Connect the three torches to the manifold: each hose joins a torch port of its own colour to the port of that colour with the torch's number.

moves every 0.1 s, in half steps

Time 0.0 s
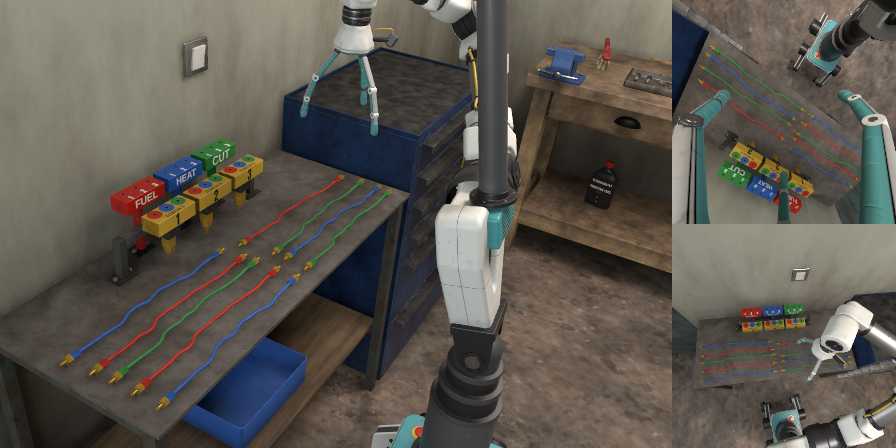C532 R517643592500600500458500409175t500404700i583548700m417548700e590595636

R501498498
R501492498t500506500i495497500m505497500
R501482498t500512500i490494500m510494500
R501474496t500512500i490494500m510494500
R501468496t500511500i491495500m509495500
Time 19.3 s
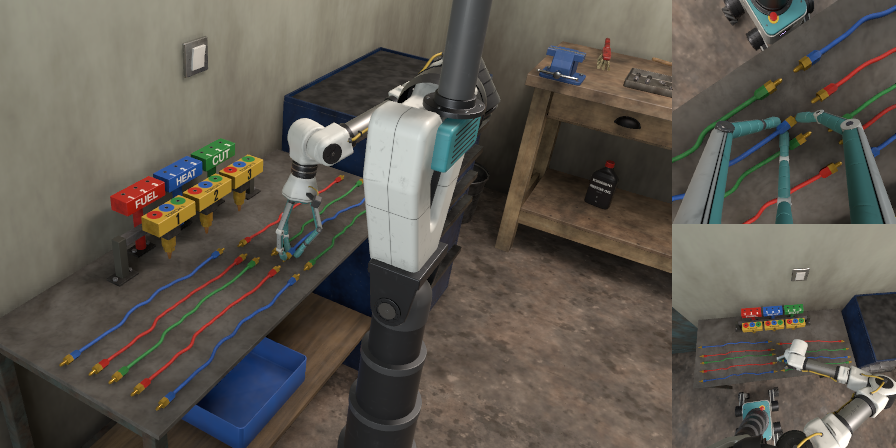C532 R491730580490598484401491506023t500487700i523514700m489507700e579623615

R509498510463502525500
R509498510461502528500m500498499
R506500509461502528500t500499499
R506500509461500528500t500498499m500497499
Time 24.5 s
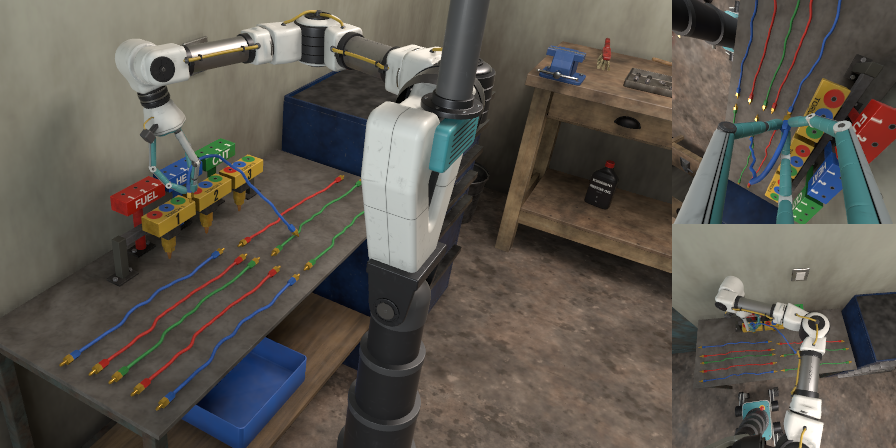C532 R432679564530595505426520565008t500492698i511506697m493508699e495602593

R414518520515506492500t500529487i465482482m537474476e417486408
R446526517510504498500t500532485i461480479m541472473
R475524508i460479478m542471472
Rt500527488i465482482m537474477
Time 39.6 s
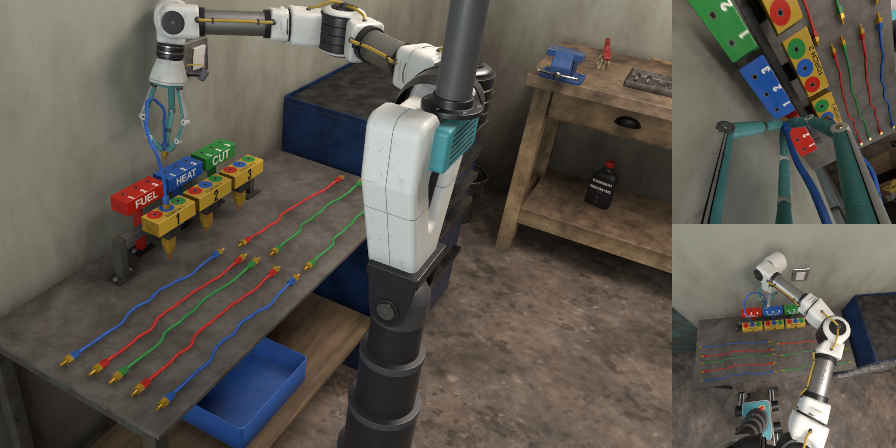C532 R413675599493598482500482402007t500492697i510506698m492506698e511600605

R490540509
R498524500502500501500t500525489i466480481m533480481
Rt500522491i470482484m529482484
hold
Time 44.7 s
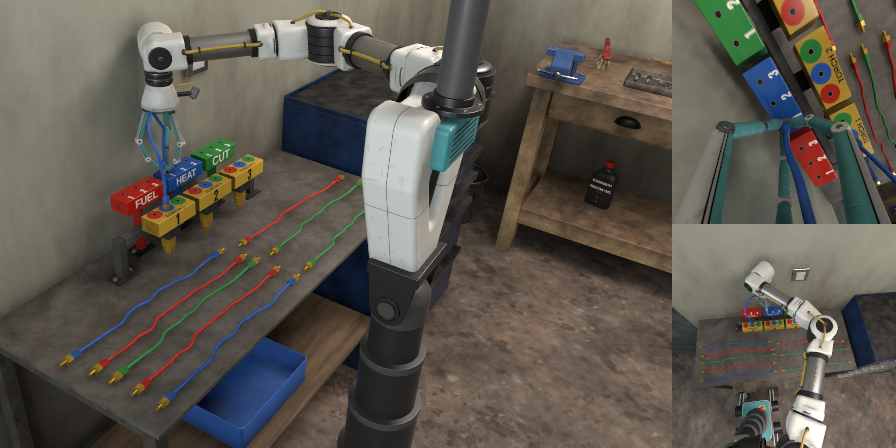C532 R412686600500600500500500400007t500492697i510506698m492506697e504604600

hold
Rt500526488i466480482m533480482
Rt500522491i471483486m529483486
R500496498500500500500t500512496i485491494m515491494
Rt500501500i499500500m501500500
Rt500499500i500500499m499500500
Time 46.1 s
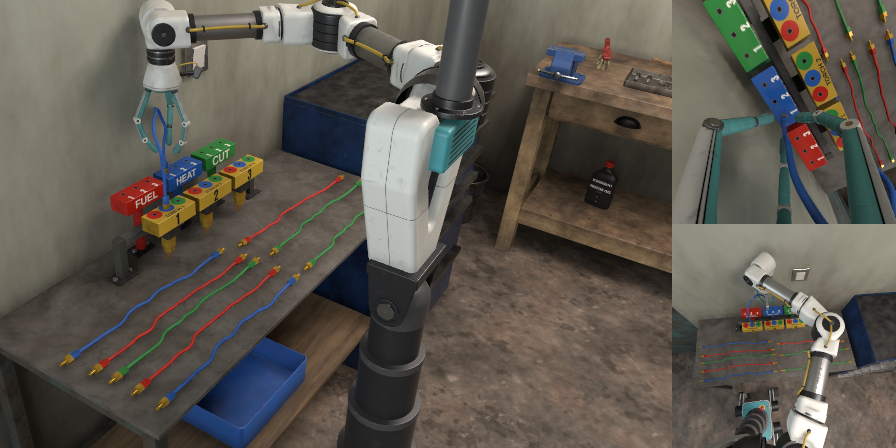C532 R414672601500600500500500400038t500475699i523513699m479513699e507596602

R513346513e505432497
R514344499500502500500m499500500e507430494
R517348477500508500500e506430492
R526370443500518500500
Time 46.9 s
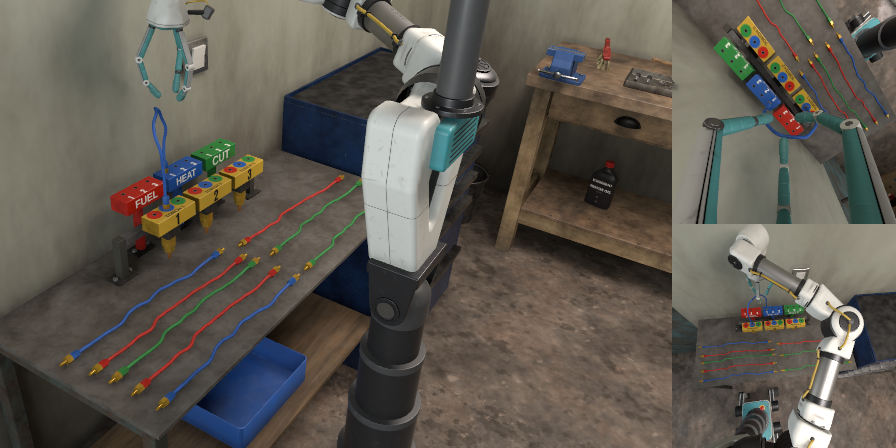C532 R421636588498600500484500401040t500474700i523513699m477513700e513578603

R542512344497550503500e504488499
R527528344497550503500e488494491
R514544347494552501500
R498558351494552501500
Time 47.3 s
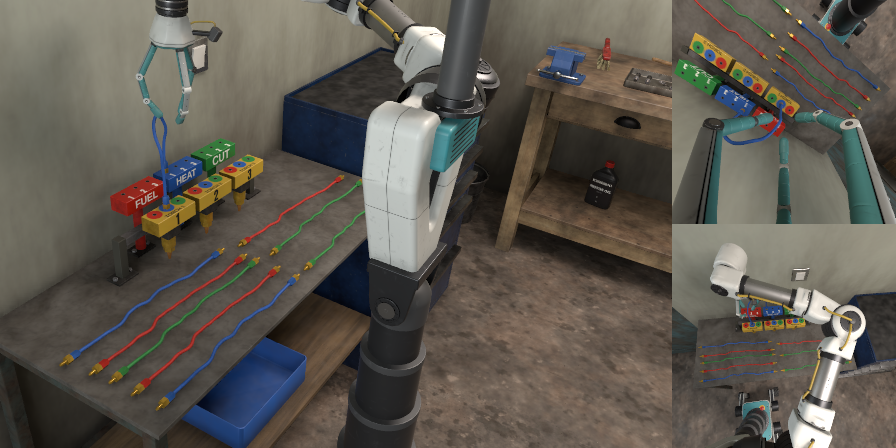C532 R427639562496600500455498411040t500474700i523513699m477513700e512576601

R485570356495552503500
R472580363497550503500
R465584368497550503500e426526447
R458590374495548503500
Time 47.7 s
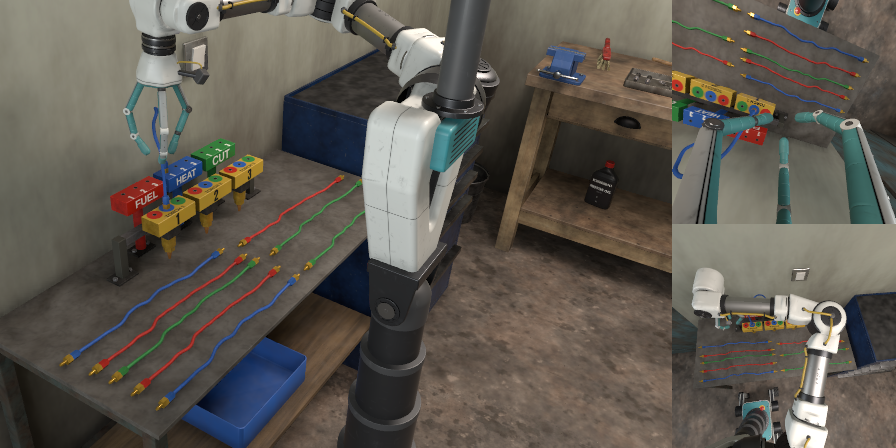C532 R424651540495600500432496426040t500474700i523513699m477513700e501580594

R451594380495548503500
R448598383495546503500
R445598386497546505500
R443600388497544505500e428556420
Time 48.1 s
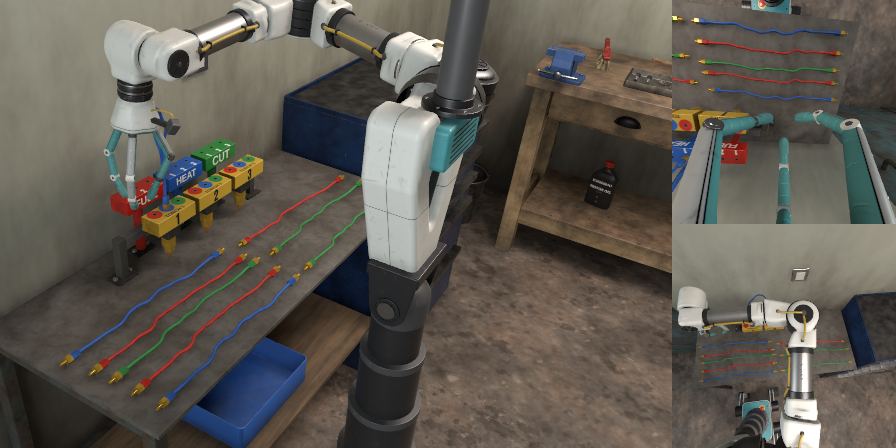C532 R417664524494600499418494444040t500474700i523513699m477513700e488587583

R444600390495544505500e431554414
R442600390495544505500
R442604392495544503500
R442604394495542505500
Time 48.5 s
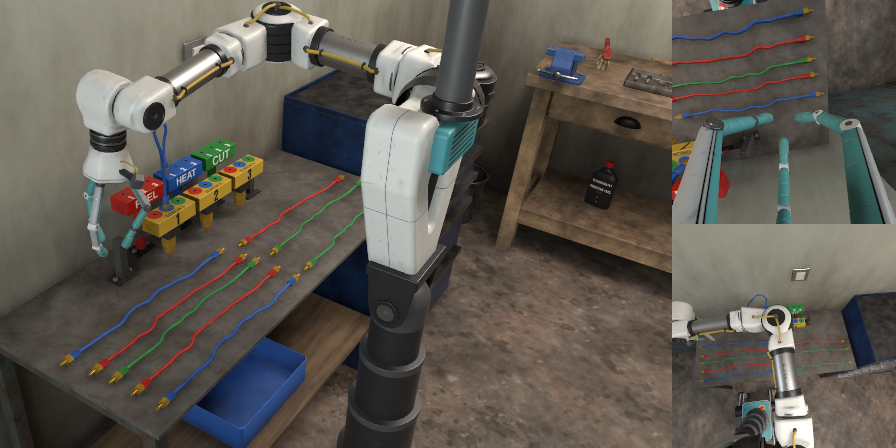C532 R406683505492600499405492468040t500474700i523513699m477513700e477595568

R443608396495542505500
R446612402495540505500
R448618409495538503500e468582388
R454620427497530503500e477580394
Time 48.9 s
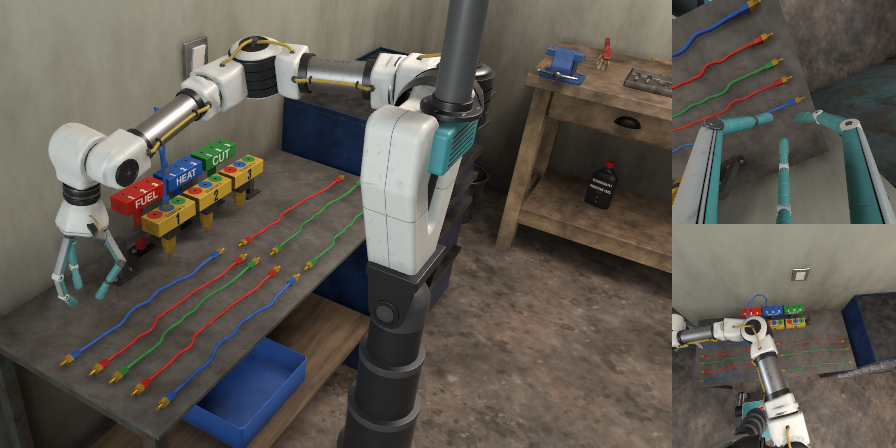C532 R397700489490600498401490490040t500474700i523513699m477513700e470608552

R464618453499520502500e490576414
R476608477e500572440
R484590493e505560460
R492564502e505540476
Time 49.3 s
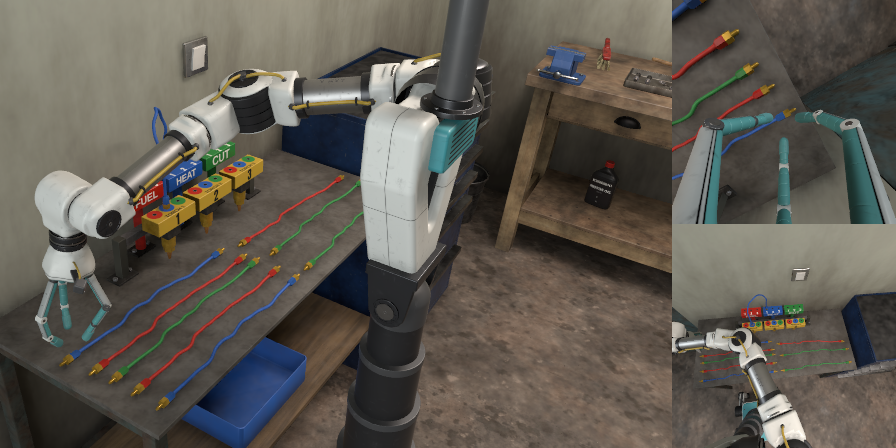C532 R392718483490599498401490499040t500474700i523513699m477513700e469619540

R496536501
hold
hold
hold
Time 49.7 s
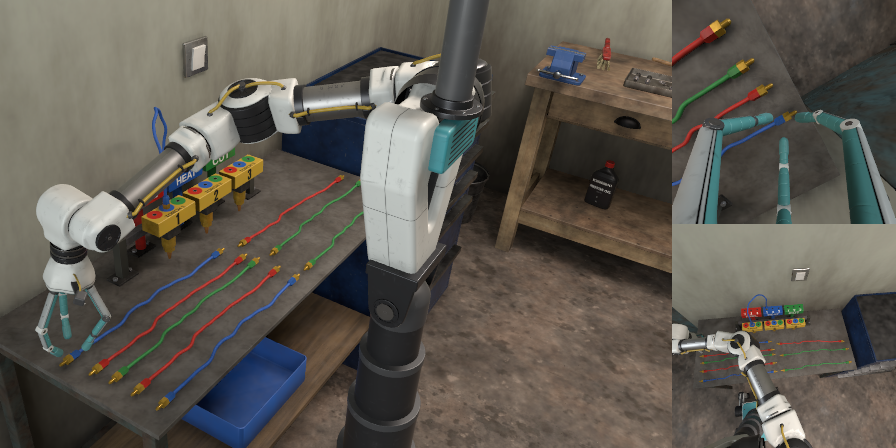C532 R391723484489599498401489499040t500474700i523513699m477513700e469622538

hold
hold
hold
R502498501
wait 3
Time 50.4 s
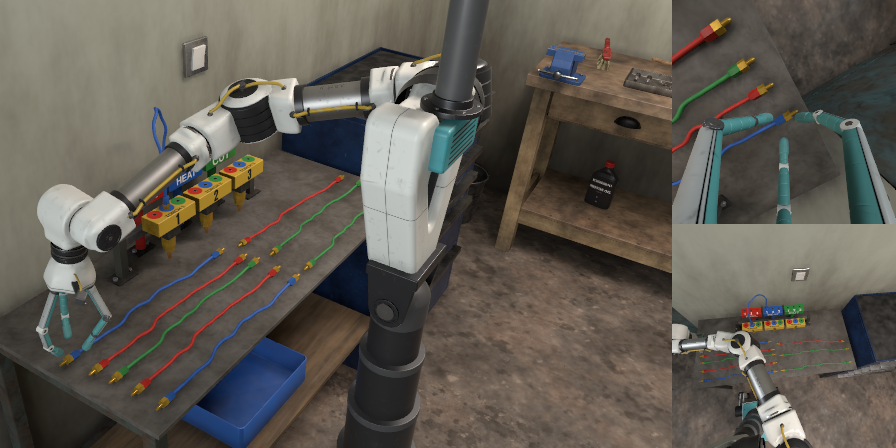C532 R391723484489599498401489499040t500474700i523513699m477513700e469622538

hold
R502510500496504499500
R502522501493506497500
R500530502493506496500
R500528500495504497500
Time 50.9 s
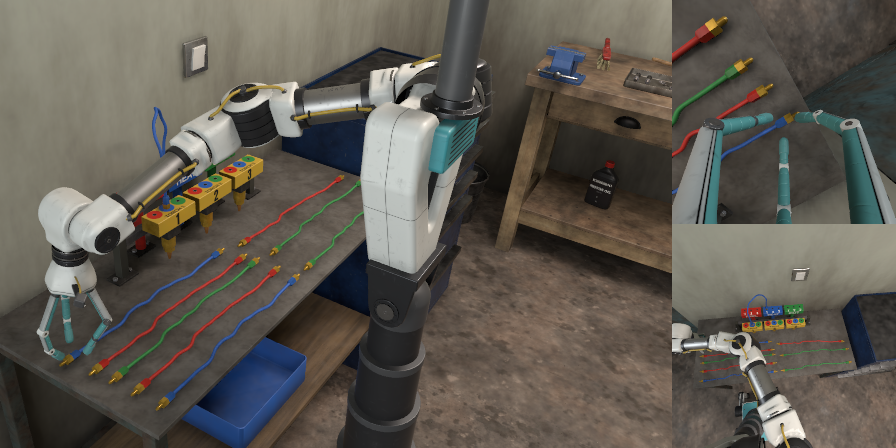C532 R391727484491599495400491502040t500474700i523513699m477513700e470624538

R500520500
R501516498
R502512500
R500510500
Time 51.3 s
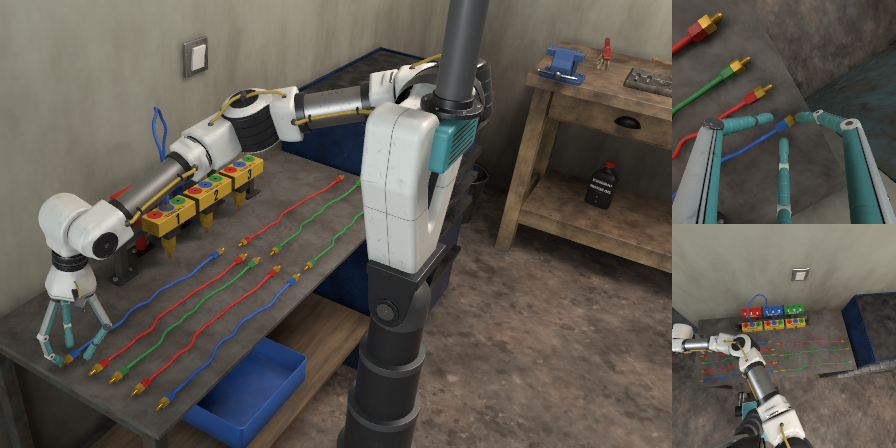C532 R391729484491599494400491503040t500474700i523513699m477513700e470627537

hold
Ri499500500
hold
hold
Rt500513500m512493500
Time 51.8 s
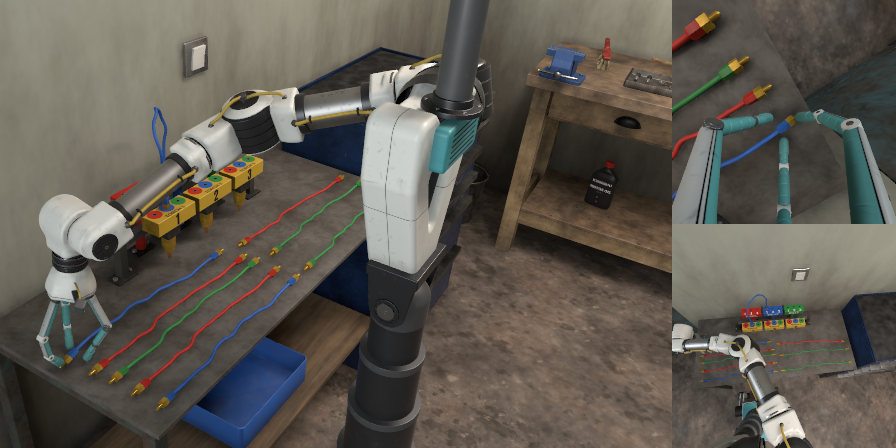C532 R391730484491599494400491503040t500475700i524513699m477513700e470627537

hold
Rm509495500
hold
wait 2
Rt500501499
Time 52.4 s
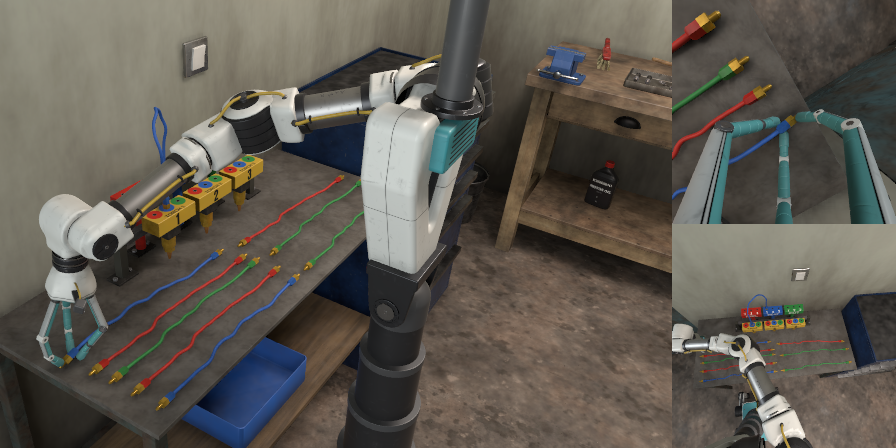C532 R391730484491599494400491503024t500486700i524513699m488507700e470627537

Rt500502499
hold
Rt500502500m501499499
Rm502499499
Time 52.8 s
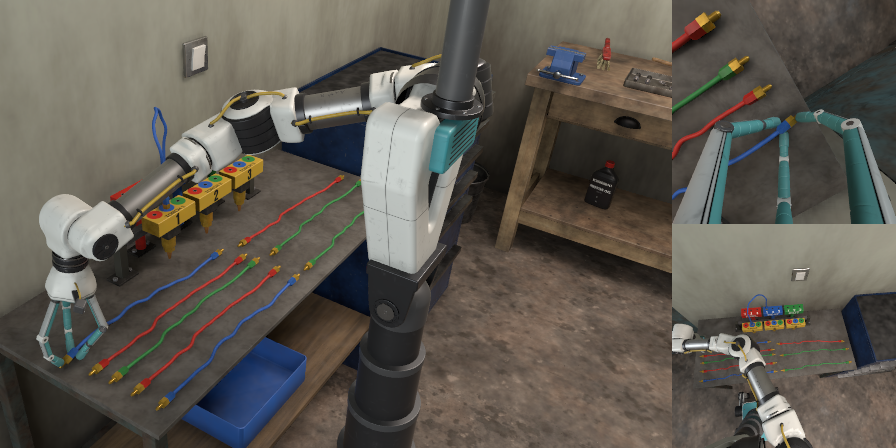C532 R391730484491599494400491503023t500487699i524513699m488507700e470627537

Rt500501501m503498499
hold
Rm503498499
R502500501500500502500
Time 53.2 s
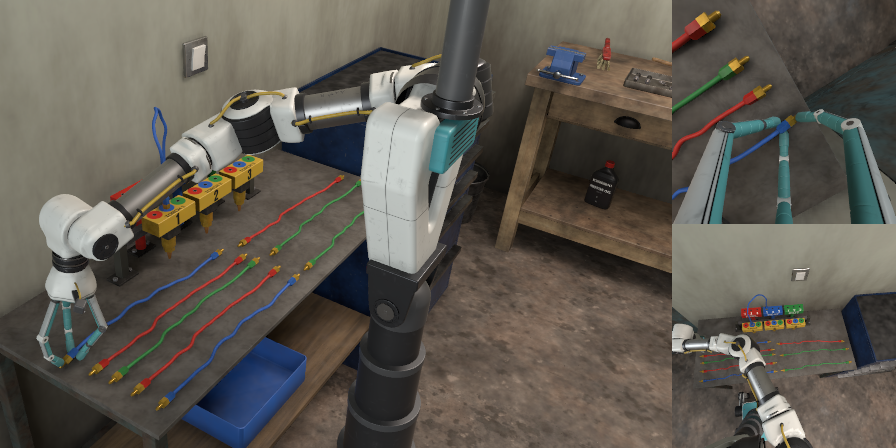C532 R391730484491599494400491503023t500487700i524513699m489507699e470627537

R505500503490500509500
R506500507477498516500
R509500510464498521500
R509498512458498524500t500499498m499500500e546524619
